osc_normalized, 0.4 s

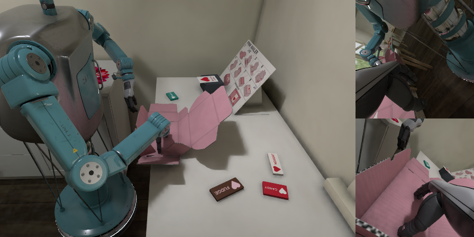R 408 -66 766, 1 1 -100, 21 98 2, 86, tips 15 -5 124, 21 97 125, 5 95 125. L 267 191 785, 30 -1 -95, 3 100 0, 52, tips 15 -14 124, 21 -80 126, 4 -80 125. Base. Camera 418 -768 1446, 6 79 -61, 100 -6 2

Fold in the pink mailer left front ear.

[-0.001, -0.003, -0.007, 0.000, 0.000, 0.000, -0.77, 0.000, 0.000, 0.000, 0.000, 0.000, 0.000, 0.000, 0.008, 0.000, 0.270, 0.026, -0.083, -0.101, -0.269, -0.147, -0.09, 0.000, 0.000, 0.000, 0.000, 0.000, 0.000, 0.000, 0.000, 0.000, 0.000, 0.000, 0.000]
